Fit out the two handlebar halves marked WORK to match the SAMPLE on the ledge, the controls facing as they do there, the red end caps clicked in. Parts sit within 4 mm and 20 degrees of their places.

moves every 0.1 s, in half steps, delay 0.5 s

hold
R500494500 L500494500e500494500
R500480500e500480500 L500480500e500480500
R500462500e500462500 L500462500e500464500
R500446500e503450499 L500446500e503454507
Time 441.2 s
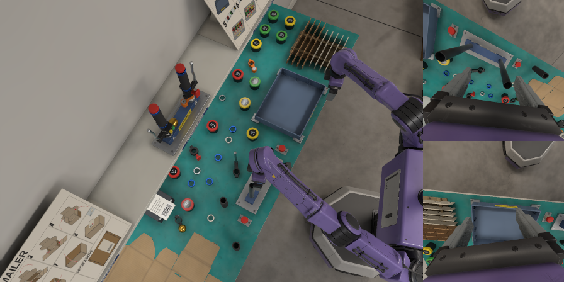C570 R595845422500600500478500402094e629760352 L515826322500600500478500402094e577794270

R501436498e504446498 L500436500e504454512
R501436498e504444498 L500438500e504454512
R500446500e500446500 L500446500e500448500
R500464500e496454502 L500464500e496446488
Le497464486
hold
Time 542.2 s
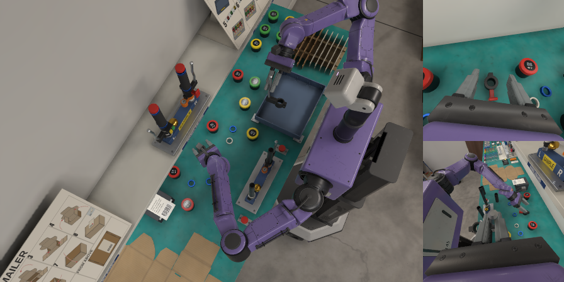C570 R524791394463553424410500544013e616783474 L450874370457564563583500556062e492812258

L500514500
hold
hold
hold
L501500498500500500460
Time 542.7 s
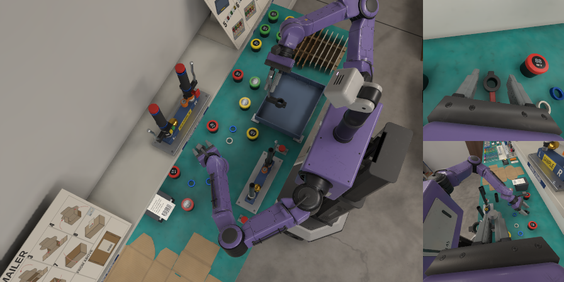C570 R524791394463553424410500544013e616783474 L449884372457564563583500556062e490816262

L501500498500500500460
L500500500500500500460
L500500500500500500490
L500500500500500500490
L500500500500500500490
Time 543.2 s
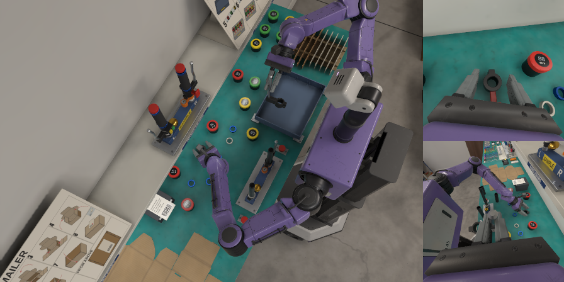C570 R524791394463553424410500544013e616783474 L449886372457564563583500556062e490817262

L500492500
L500480500
L504462501500502500500
L513444502500506500500
L525424502500510500500
L537408502500514500500
L546396503500518500500
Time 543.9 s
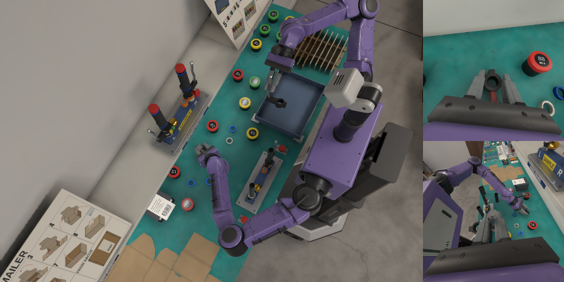C570 R524791394463553424410500544013e616783474 L449885372457564563583500556038e490817262

L552390505500520500500
L553388506500520500500
L554388504500518500500
L552390505500518500500
L550396504500518500500
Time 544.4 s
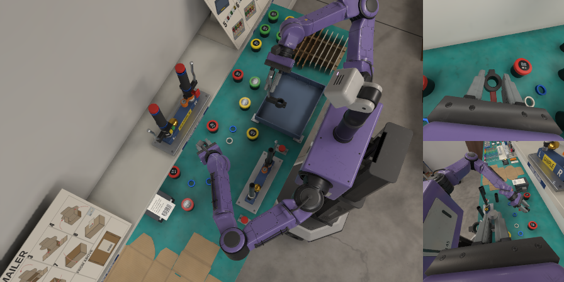C570 R524791394463553424410500544013e616783474 L454870373461564566586500551038e491810259

L543410504500516500500
L534428503500514500500
L522450503498510499500
L513470502
L506486502500504500500
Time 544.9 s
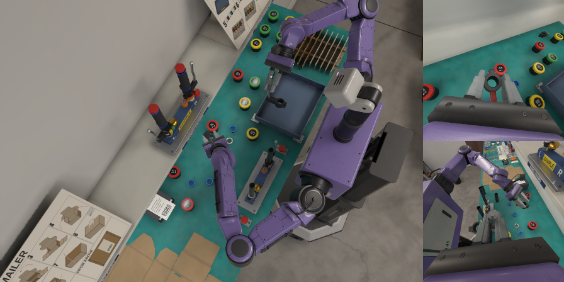C570 R524791394463553424410500544013e616783474 L465847373470564571592500539038e496801253

hold
hold
hold
B500500501
B500500507
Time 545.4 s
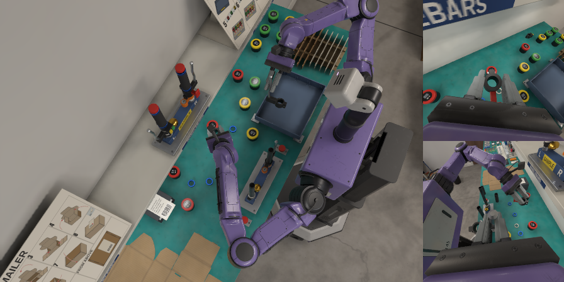C570 R524791394463553424410500544013e616783474 L471834374476565572595500532038e498797251

B501500520
L499500497 B502500535
R498500496 B503500548
B504500559
L499500497 B505500567
B505500573
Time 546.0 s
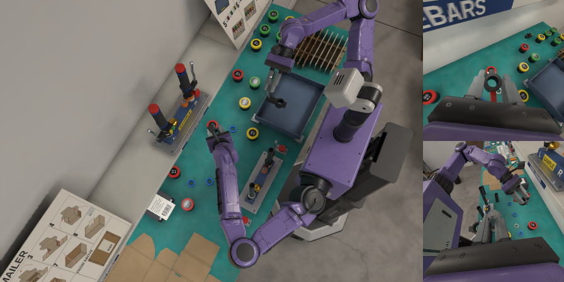C570 R524791393463553424410500544013e615783475 L471834373476564573595500531038e499797250

B504500576
L501500498 B504500576
R501498498 B505500573
B505500567
B504500558
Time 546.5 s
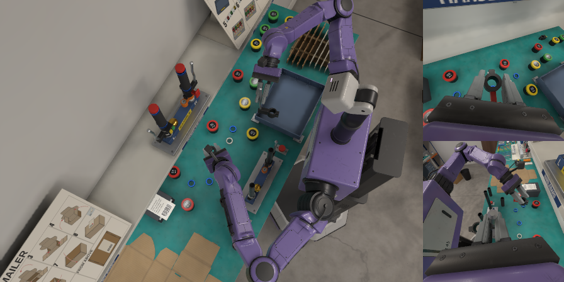C570 R514791380478553418404500527013e590783476 L466834350463564567588500548038e516797235

B503500547
B502500534
L501498503 B501500520
B498500510
R499500504 L499498504 B491500514
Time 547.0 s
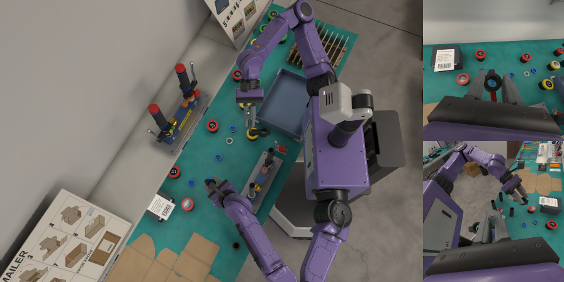C570 R505791357500553415400500500013e552783470 L466834315446564555572500570038e545797218

B480500530
R507498500 B468499548
L510494495 B460498560
R512496496 B457498565
B459498563
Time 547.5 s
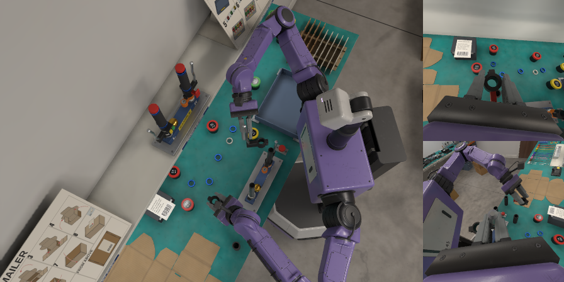C570 R504791347510553416401500489013e537783465 L470834301441564549563500577038e559797213

B464498555
B473499541
B485500522
L494502501
R492502502 L492504502
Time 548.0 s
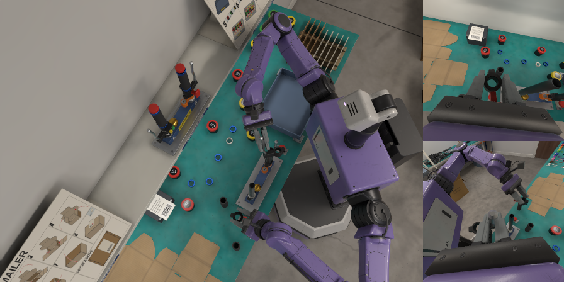C570 R521791335524553419404500472013e534783457 L496834284433564538549500587038e599797213

R492502502
hold
hold
hold
hold
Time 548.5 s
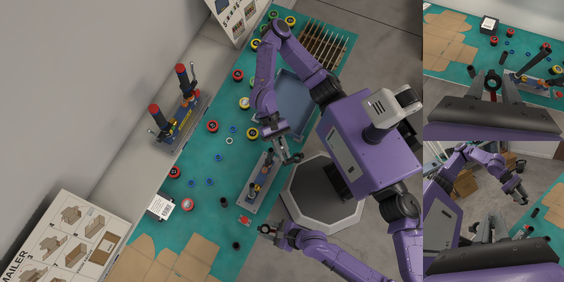C570 R535791328534553422408500460013e532783451 L516833275429564529538501593038e627797217

hold
hold
hold
hold
R493504496502494501500
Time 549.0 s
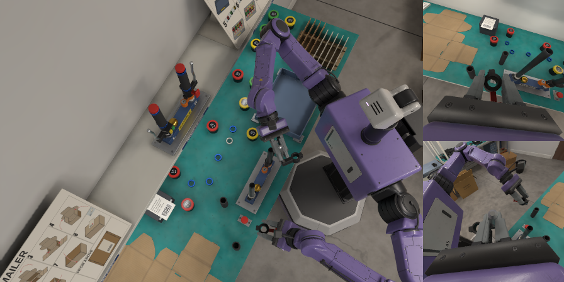C570 R534791329534553422408500460013e532783451 L515834275429564529538500593038e626797217

R482508488503488502500
R465516477507480504500
R448522466510474507500
R433530456512468508500
R421536449513464509500
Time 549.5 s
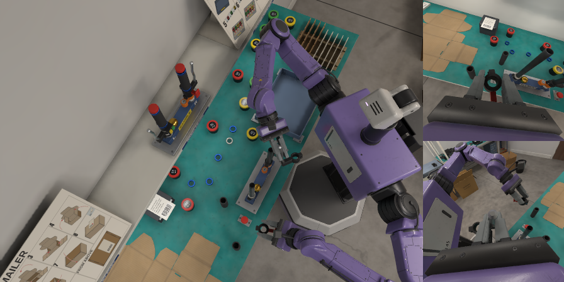C570 R534791329534553422408500460013e532783451 L515834275429564529538500593038e626797217

R416540445513462509500
R416540445512462510500
R416542445511462512500
R418542447510462514500
R425540451508464513500
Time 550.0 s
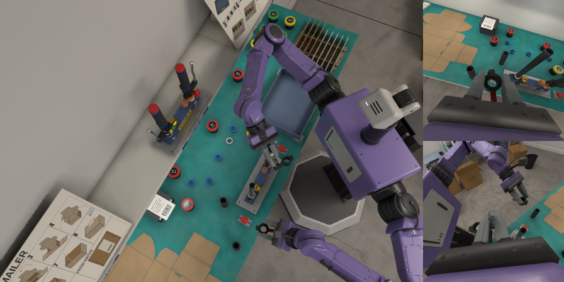C570 R526795324544558432416500446013e525779440 L515834275429564529538500593038e626797217

R433536456508468513500
R449530469507474512500
R465524480505480508500
R482514491504486505500
hold
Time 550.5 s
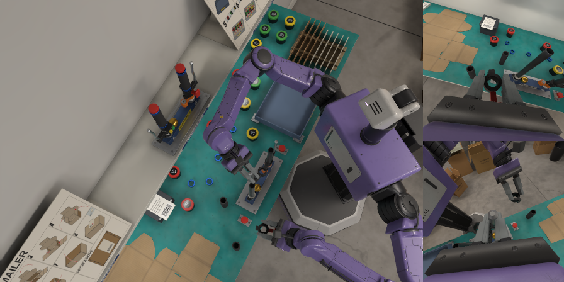C570 R508803312556568452435500424013e515776413 L515834275429564529538500593038e626797217

R498502499
R500500500
hold
hold
hold
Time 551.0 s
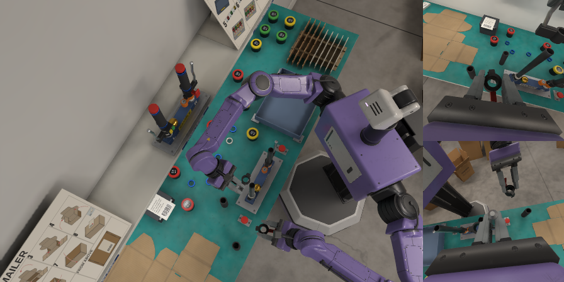C570 R497810305559573467451500413013e513778392 L515834275429564529538500593038e626797217

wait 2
R513500494499500502500
R526502486
R534502481
R534504481
R525506488
R516508494
R507512497
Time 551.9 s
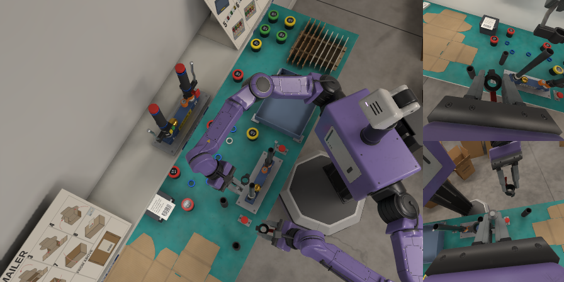C570 R498810305559574468452500412013e513778390 L515834275429564529538500593038e627797217

R503518499
R500526500
R500536500e495508504
R500550500e494512506
R500562500
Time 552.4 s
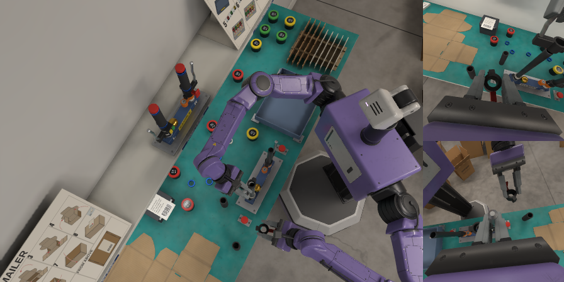C570 R503812302558574468452500412013e513778392 L515834275429564529538500593038e626797217

R499570502
R499572502
R499574502
R502574501
R502574501
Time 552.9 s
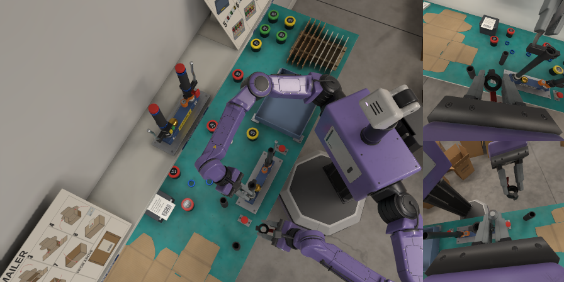C570 R504819301559574468452500412013e512779392 L515834275429564529538500593038e626796217

R500572500
R500572500
R500572500 L501498503
R502570501 L501494517500502500500
R500566500 L504486538500506500500
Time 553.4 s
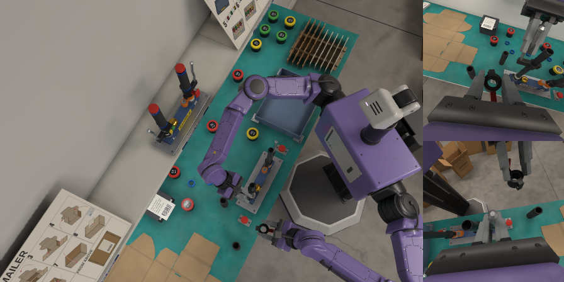C570 R504835301559574468452500412013e510786393 L515834275429564529538500593038e626796217

R500552500 L507476569500510500500
R499538502e499512494 L511466593500512500500
R499522502 L515458612500514500500
L519458622500514500500
R502504501 L520458627502516501500
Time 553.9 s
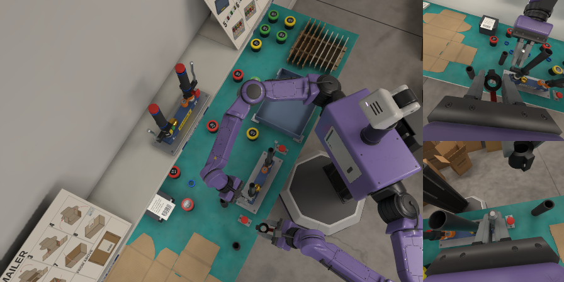C570 R504851301559574468452500412013e508793393 L515833276429564529538500592038e626796217

R502502501500500500510 L520462627502516501500
R500500500500500500509 L521466628502516501500
L520468630500516500500
R492496505 L520474630500516500500
R483492511 L519480632500516500500
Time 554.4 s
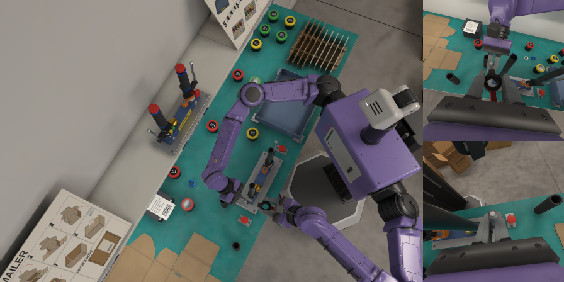C570 R503858301559574468452500412013e507796392 L518826298432564535546500589038e617790219

R470486516 L517486628502516501500
R464480519 L514492621502514501500
R454474523 L509498599502512501500
R445470522500498500534 L506504578500510500500
R436466506498498499500 L503504547
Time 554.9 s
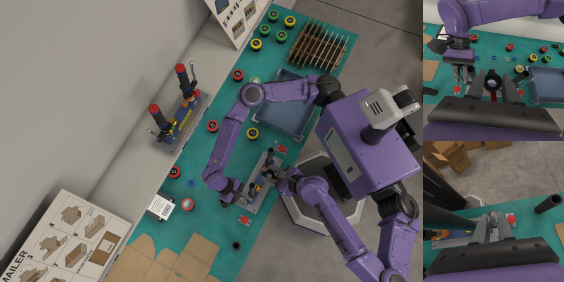C570 R503857302559574468452500412022e507796392 L522819326437565543556500583038e600779228

R434466484498500496500 L503504525
R439492458497510493500 L500502507503502499500
R446528448497520493500
R445566471495530492500
R438588507494536494500
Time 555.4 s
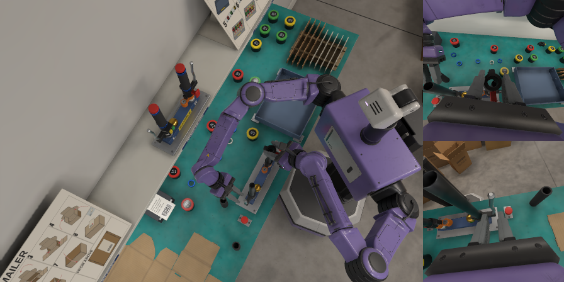C570 R493852306559574468453500412022e508795392 L525818348441565548564500577038e585772242

R432592546494538494500
R431584570495538497500
R434572586495536497500
R439560594495534497500
R445548603495530497500
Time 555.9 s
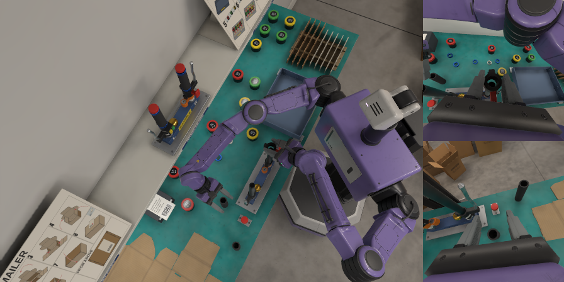C570 R480856300558571460443500418056e510803378 L525819350442564550565499576038e583772244

R452536603495526497500
R464524591497522498500e499500575
R475514572497516498500
R485508545498510499500
R494506524
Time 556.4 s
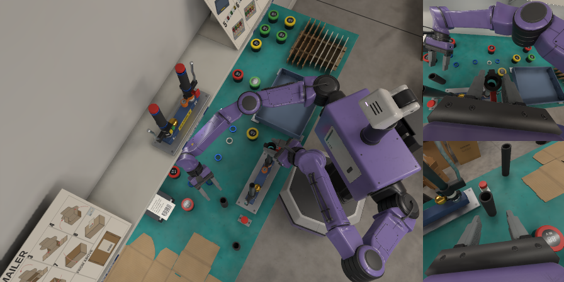C570 R466872316547567442423499436056e507813392 L525819350442564550565499576038e583773244

hold
hold
hold
R500500500500502500500
hold
